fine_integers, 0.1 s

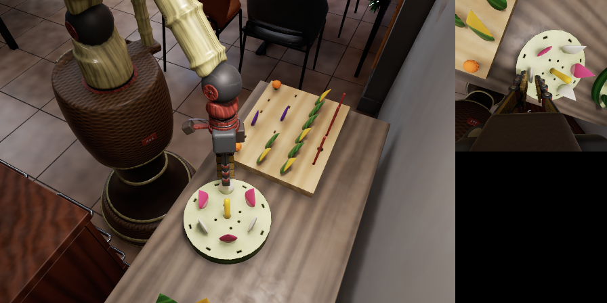R 582 30 925, 13 -10 -99, 76 -63 16, 18. Base. Camera 935 -266 1640, -46 39 -80, 66 75 -1
58153,3024,92483,27077,12803,1192,1787,0,0,0

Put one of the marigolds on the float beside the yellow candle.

57333,3908,94937,27147,12837,1127,1787,14,8,0
